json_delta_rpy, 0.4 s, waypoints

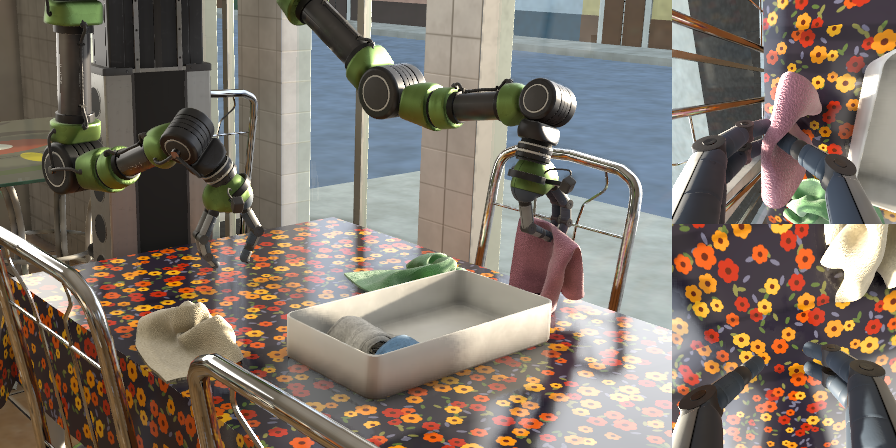R 379 -74 867, 0 0 -100, -17 -99 0, 42, tips 0 -30 145, 12 29 147, -12 29 146. L 724 374 925, 2 38 -92, 0 -92 -38, 5, tips 0 0 141, 12 -21 146, -12 -22 145. Base. Camera 1882 -880 1391, -79 55 -26, 57 82 2

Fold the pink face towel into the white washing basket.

{"right": {"position": {"x": -0.5, "y": -0.1, "z": 0.0}, "grip": 0.34, "index": {"index_x": 0.0, "index_y": -0.1, "index_z": 0.1}, "middle": {"middle_x": 0.0, "middle_y": 0.1, "middle_z": 0.7}}, "left": {"position": {"x": -0.6, "y": -38.0, "z": -16.1}, "rotation": {"roll": 2.0, "pitch": 0.9, "yaw": 0.0}, "grip": 0.00, "thumb": {"thumb_x": 0.0, "thumb_y": -17.9, "thumb_z": -11.5}, "index": {"index_x": 0.0, "index_y": 20.7, "index_z": -7.7}, "middle": {"middle_x": 0.0, "middle_y": 15.4, "middle_z": -5.2}}, "base": {"forward": 0.1, "left": 0.0, "turn_left": 0.0}}
